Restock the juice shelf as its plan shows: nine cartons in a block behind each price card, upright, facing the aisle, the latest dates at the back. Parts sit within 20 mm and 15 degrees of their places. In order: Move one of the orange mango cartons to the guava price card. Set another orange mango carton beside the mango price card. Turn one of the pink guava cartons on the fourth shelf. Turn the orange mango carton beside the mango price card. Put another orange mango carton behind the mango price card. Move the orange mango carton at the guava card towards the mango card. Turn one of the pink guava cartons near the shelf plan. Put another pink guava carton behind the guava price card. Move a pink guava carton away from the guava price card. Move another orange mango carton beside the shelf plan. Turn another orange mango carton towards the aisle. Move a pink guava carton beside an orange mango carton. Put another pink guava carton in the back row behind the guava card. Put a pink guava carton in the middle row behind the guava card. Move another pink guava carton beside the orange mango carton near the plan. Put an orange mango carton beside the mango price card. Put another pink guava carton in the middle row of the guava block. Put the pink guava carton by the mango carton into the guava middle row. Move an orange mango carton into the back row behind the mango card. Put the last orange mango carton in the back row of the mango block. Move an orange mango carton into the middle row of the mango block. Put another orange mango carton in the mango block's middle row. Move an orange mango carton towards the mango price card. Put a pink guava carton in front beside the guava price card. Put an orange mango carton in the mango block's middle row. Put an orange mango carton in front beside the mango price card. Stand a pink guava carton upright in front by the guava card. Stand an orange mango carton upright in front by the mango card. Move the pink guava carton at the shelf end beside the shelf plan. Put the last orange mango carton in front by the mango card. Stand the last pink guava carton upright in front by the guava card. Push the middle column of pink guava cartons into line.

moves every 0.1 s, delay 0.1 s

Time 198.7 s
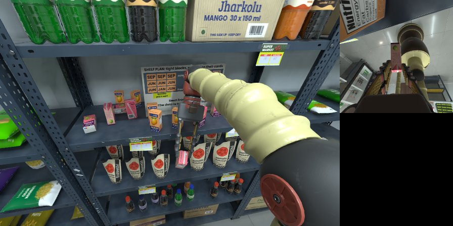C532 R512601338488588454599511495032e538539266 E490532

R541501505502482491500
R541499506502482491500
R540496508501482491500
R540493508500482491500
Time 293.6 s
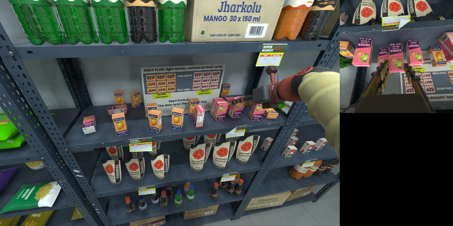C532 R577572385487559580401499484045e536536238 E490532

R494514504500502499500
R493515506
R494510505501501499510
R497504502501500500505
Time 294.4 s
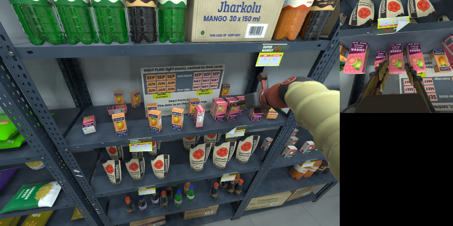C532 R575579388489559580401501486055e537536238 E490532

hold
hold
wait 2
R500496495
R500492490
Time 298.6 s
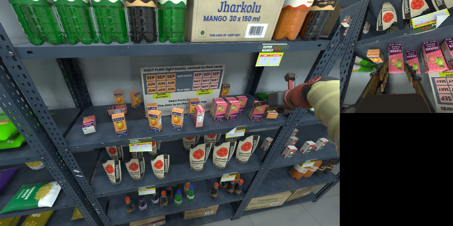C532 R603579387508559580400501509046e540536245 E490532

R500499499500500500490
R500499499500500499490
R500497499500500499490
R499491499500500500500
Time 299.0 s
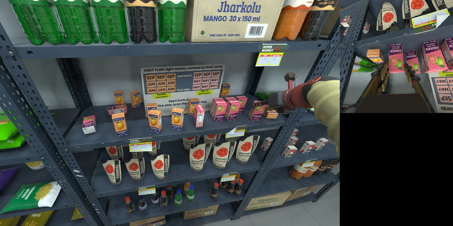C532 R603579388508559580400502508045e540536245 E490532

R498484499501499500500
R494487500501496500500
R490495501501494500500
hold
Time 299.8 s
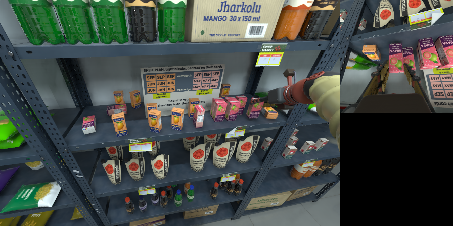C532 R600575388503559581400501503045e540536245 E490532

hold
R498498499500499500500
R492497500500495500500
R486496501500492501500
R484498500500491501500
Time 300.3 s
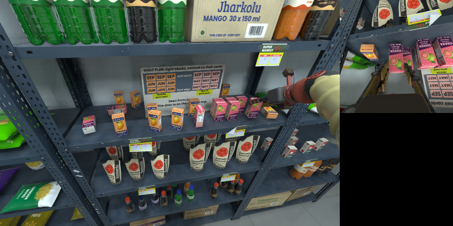C532 R598575389499559581400501498045e540536246 E490532

R486499500500491501500
R491499499500494500500
hold
hold
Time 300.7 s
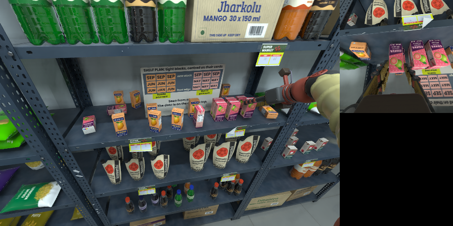C532 R593576389490559580401501488045e541536247 E490532

hold
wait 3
R495500500501497500500
R491503501501495500500
R491506503
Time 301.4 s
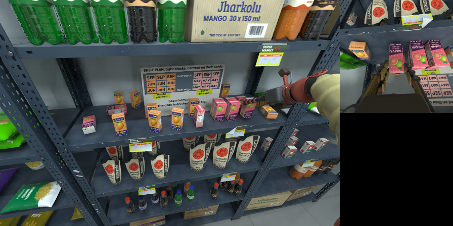C532 R593576389489559580401501486045e541536248 E490532

R492508504500499501510
R495505502500499501505
hold
R500499499
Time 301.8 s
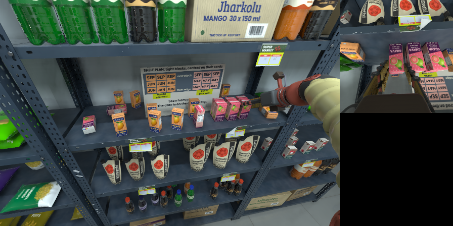C532 R590579391486559580401500483046e542536248 E490532

hold
hold
hold
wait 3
R500495494
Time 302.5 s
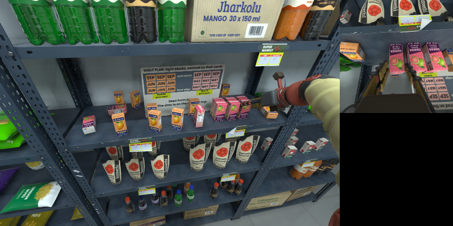C532 R590579391486559580402500482050e542536249 E490532

R501491489
R501487484500500499500
R500487482500499498518
R495490486500497496500
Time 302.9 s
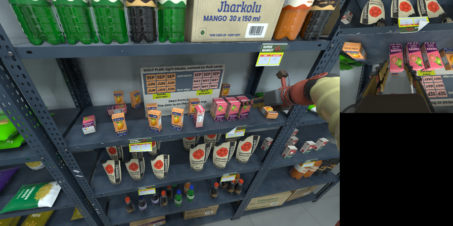C532 R590576388486559580402500482050e541536246 E490532

R488493490500495494500
R481496492501493490500
R476497492501491487500
R473498491501489486500
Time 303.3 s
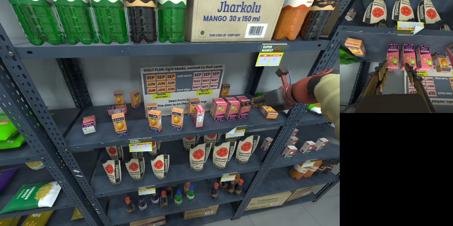C532 R586574383486559579404510476055e537536241 E490532

R472498491502488485500
R472499491503488485500
R472499490503489486500
R473499490503489486500
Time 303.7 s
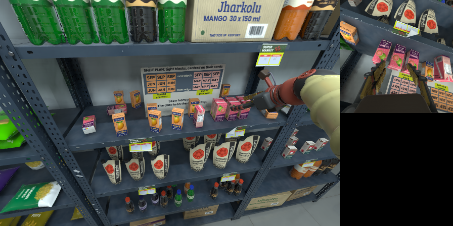C532 R574573380487560579414532461068e534537234 E490532

R472498491503488485500
R472498491503488486500
R472498491503488486500
R472498491503488486500
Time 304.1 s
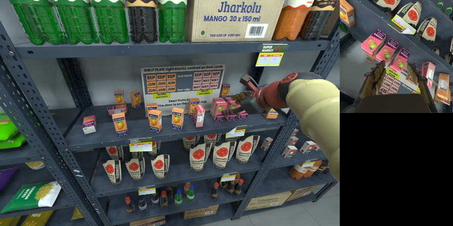C532 R562573376487559579431552449068e532539225 E490532

R472498491503488486500
R472498491503488486500
R472498491504488486500
R473498491504488486500
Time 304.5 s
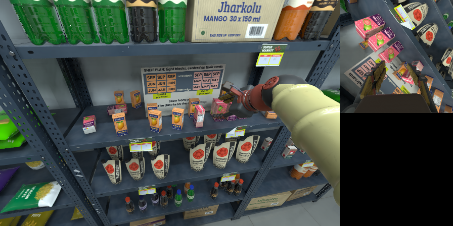C532 R549573373486559580454567442068e534540217 E490532

R473498490503488486500
R473498491503488486500
R473497491504488486500
R473498491504488487500
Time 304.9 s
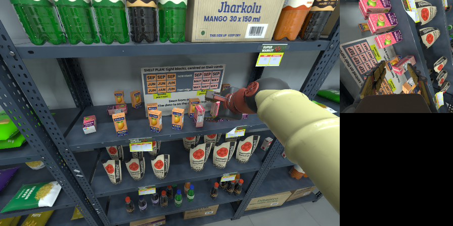C532 R536573370485558580482578440068e538542211 E490532

R472498491504488487500
R472498492504488486500
R473498492503488486500
R473498491503487487500
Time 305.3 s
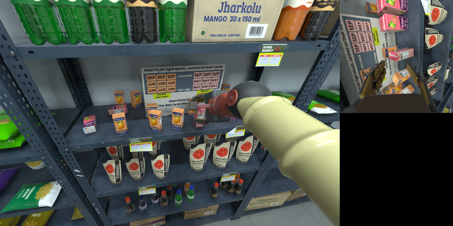C532 R524573367483556581510583445068e545544207 E490532

R473498491504487487500
R473498491504487487500
R473498491504488487500
R473498492504488487500
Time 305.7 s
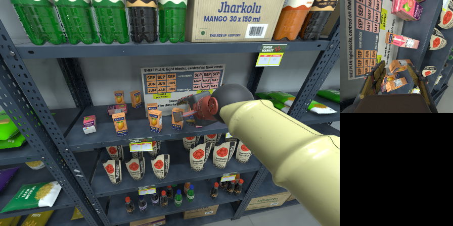C532 R511572363480556580537581454068e552544207 E490532

R473498492504487487500
R473498492504487486500
R473498492504487486500
R473498492504487487500
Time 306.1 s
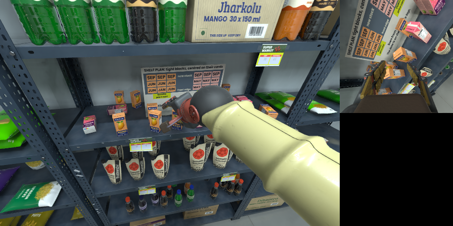C532 R499572360477555580561572467068e558544210 E490532

R473498492504488487500
R472498492504488487500
R472498493504487487500
R473499493504487487500
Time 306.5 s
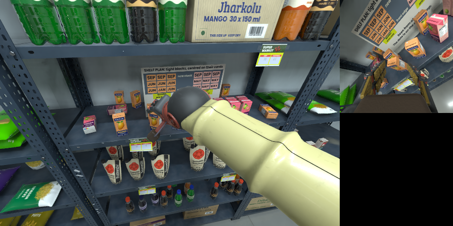C532 R486572357474556579579559484068e562543216 E490532

R473499493504488487500
R472498493504488486500
R472498494504488486500
R472499495504488487500
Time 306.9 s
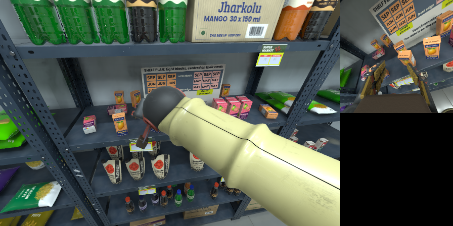C532 R474572354472557577591541503068e563541223 E490532

R472499496505487487500
R473500497505488487500
R474500497504489488500
R478500498503491490500
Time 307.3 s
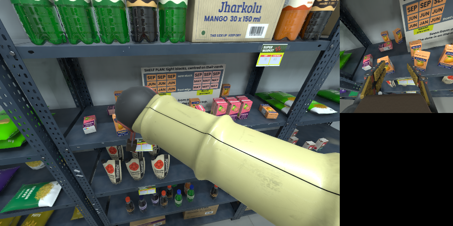C532 R461572353470558576596520522068e560539231 E490532

R485499499503493493500
R494499499
hold
R502498499500500500500
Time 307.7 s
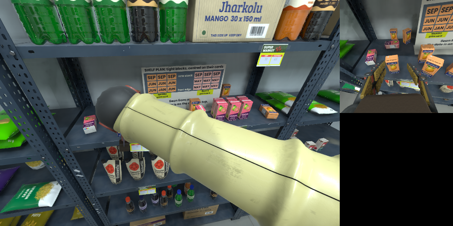C532 R454573353470558575594507532068e557538235 E490532

R501498499
hold
hold
hold
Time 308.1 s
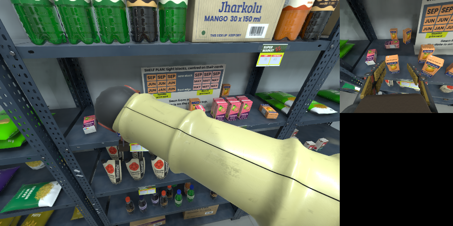C532 R453573353470558575594507532068e556538235 E490532

hold
hold
R502498499
R503498499
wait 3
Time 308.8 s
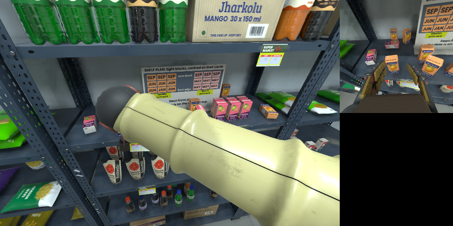C532 R454573353470558575594507532068e557538235 E490532

R494501503501498497500
R487504506502496495500
R486507511502496495500
R490508513501498497500
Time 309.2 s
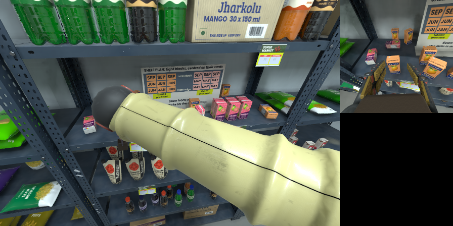C532 R451574354470559575594503535068e554537238 E490532

R495508512501499499500
R497506509
R500503504
R501499501
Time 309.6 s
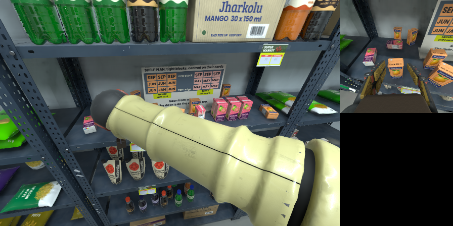C532 R447578359470559575593500537068e549537241 E490532

hold
R501498499500500500460
R501498499500500500460
R501498499500500500460
